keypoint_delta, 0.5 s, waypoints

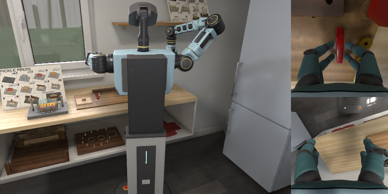R 180 339 1450, 0 100 0, -100 0 -9, 112, tips 19 -66 131, 19 66 131, -19 66 131, -19 -66 131. L -202 630 1629, 0 100 0, 93 0 37, 25, tips 19 21 131, 19 -21 131, -19 -21 131, -19 21 131. Base. Camera 656, 0 38 92, 100 -1 0

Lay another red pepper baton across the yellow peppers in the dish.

R500500500r500500500 L501503500489500496508499504t500495500i500505500m500505500r500495500 B500500500
